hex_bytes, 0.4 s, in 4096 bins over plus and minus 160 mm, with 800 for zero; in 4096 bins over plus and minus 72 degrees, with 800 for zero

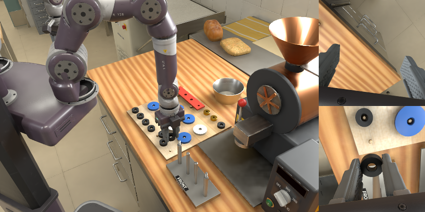R -7 741 735, 0 100 0, 88 0 48, 32. L -418 531 1057, 0 100 0, -90 0 44, 94. Base. Camera 847, -4 63 78, 100 7 0

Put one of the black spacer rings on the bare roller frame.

56C7F34747FB7FF807FFF7FF7FA800800800800000800800800
